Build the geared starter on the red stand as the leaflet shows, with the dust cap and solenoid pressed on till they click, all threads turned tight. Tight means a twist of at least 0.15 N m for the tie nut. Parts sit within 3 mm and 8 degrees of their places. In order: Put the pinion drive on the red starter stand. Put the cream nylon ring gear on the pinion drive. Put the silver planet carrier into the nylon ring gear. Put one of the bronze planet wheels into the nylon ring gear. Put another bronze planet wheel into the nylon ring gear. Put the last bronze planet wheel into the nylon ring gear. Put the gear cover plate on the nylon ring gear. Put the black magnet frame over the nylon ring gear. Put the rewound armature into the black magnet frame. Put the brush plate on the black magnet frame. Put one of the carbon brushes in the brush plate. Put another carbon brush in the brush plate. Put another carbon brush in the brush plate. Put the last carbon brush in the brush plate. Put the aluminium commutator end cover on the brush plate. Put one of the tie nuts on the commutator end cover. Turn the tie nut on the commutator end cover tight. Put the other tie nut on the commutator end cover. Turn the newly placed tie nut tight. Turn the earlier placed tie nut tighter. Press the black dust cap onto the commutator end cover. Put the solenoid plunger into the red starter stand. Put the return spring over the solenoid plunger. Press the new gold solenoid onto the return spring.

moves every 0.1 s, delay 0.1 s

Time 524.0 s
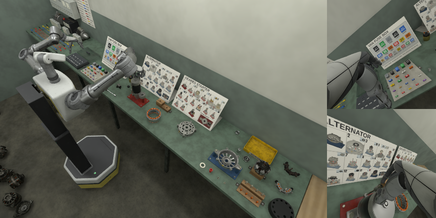C549 R452757561499600499596501527009t517533622i518569623m507547580r489543571e449673473 L300739636500600500432500426104t509510633i525388635m506387635r489387631e208733598

R500498498502468500500
R500498498502488500500
hold
hold
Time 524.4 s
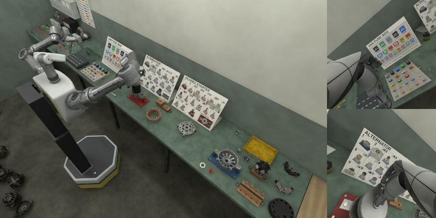C549 R452756560500600500579500562009t517533622i518569623m507547580r489543571e452675465 L300738636500600500432500426104t509510633i525388635m506387635r489387631e208733598

hold
R500500498
hold
R500500498
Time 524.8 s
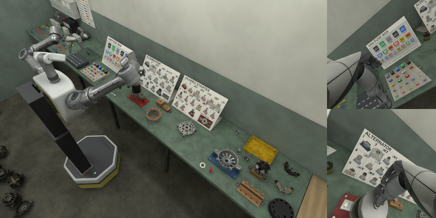C549 R452756561500600500579500562009t517533622i518569623m507547580r489543571e452675465 L300739636500600500432500426104t509510633i525388635m506387635r489387631e208733598

hold
R500500499
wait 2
R500500498
Rt500501500i500499500
Rt501505500i501496500
hold
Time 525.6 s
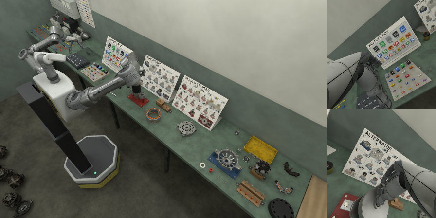C549 R452757561500600500579500562008t517533622i518569623m507547580r489543571e452675465 L300739636500600500432500426104t509510633i525388635m506387635r489387631e208733598

Rt501505500i501495500
Rt501505500i500496500
Rt501505500i500496500
Rt500501500i500499500
